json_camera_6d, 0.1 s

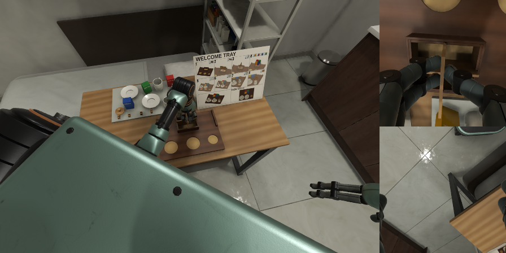R 409 203 415, 0 48 88, -89 -40 22, 126, tips 0 -75 146, 12 74 147, -12 74 147. L -12 -39 811, 5 46 89, -98 20 -5, 0, tips 0 8 145, 12 -8 146, -12 -8 146. Base. Camera 802, 0 -48 -88
{"right": {"position": [0.409, 0.203, 0.415], "rotation": [-0.458, 0.781, -0.424, -0.889, -0.403, 0.218], "gripper": 0.126, "thumb": [0.000, -0.075, 0.146], "index": [0.012, 0.074, 0.147], "middle": [-0.012, 0.074, 0.147]}, "left": {"position": [-0.012, -0.039, 0.811], "rotation": [0.199, 0.864, -0.462, -0.979, 0.197, -0.053], "gripper": 0.000, "thumb": [0.000, 0.008, 0.145], "index": [0.012, -0.008, 0.146], "middle": [-0.012, -0.008, 0.146]}, "base": [0.000, 0.000, 0.000]}

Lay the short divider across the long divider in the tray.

{"right": {"position": [0.409, 0.203, 0.415], "rotation": [-0.458, 0.781, -0.425, -0.889, -0.402, 0.219], "gripper": 0.126, "thumb": [0.000, -0.075, 0.146], "index": [0.012, 0.074, 0.147], "middle": [-0.012, 0.074, 0.147]}, "left": {"position": [-0.013, -0.037, 0.813], "rotation": [0.199, 0.864, -0.462, -0.979, 0.197, -0.053], "gripper": 0.000, "thumb": [0.000, -0.005, 0.138], "index": [0.012, 0.002, 0.141], "middle": [-0.012, 0.002, 0.141]}, "base": [0.000, 0.000, 0.000]}
